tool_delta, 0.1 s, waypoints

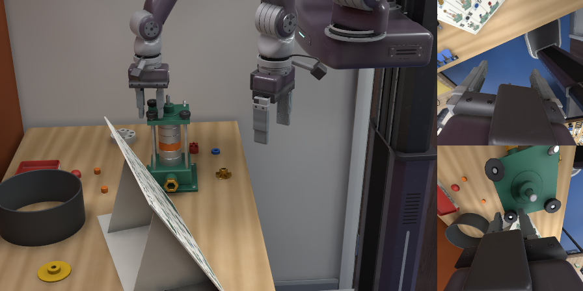R -175 635 1504, 0 100 0, 100 0 -3, 37. L 106 541 1196, 0 100 0, 50 0 87, 94. Base. Camera 855, 0 44 90, 100 1 0

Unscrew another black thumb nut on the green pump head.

R500500500500500556500 L500500500 B501500500
